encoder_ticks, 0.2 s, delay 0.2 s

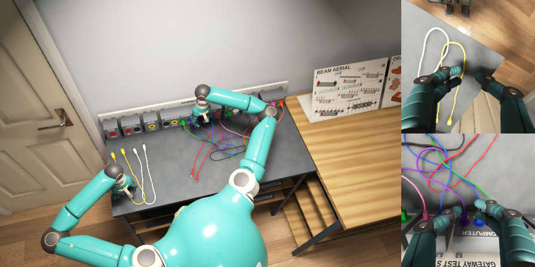R joints 99 90 -61 104 103 -96 -31, 478 -346 127, 1 1 -100, 33 94 2, 21, tips 0 -19 145, 12 18 147, -12 19 146. L joints 105 66 -63 122 100 -95 -10, 412 141 88, 0 0 -100, 1 100 0, 22, tips 0 20 145, 12 -19 146, -12 -19 146. Torso joints 410. Base. Camera -154 212 1384, 39 -35 -85, -64 -77 2
3177,3077,1357,3234,3224,951,1693,21,0,-19,145,12,18,147,-12,19,146,3237,2797,1336,3431,3188,965,1932,22,0,20,145,12,-19,146,-12,-19,146,410,0,0,2048

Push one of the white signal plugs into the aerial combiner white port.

3235,2857,1343,3139,3168,926,1819,21,0,-19,145,12,19,147,-12,19,147,3223,2796,1331,3437,3172,977,1933,22,0,21,145,12,-19,146,-12,-19,146,410,0,0,2048
